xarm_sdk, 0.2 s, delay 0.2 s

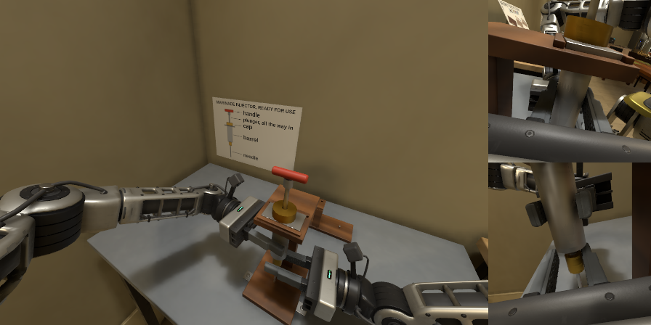R 384 -66 130, 44 90 0, 90 -44 0, 31. L 382 -80 190, -61 -80 0, -80 61 1, 34. Base. Camera 131 -1 506, 88 -1 -48, -1 -100 0
right.set_servo_cartesian([383.7, -65.5, 130.2, 106.8, -90.0, 137.1])
right.set_gripper_position(241)
left.set_servo_cartesian([382.5, -79.8, 190.4, 74.4, -89.4, -21.6])
left.set_gripper_position(260)
base.move(0.0, 0.0, 0.0)

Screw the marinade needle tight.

right.set_servo_cartesian([397.4, -41.3, 130.6, 124.6, -90.0, 114.1])
right.set_gripper_position(234)
left.set_servo_cartesian([383.4, -80.0, 190.2, 82.2, -89.8, -29.2])
left.set_gripper_position(214)
base.move(-0.3, 0.0, 0.0)
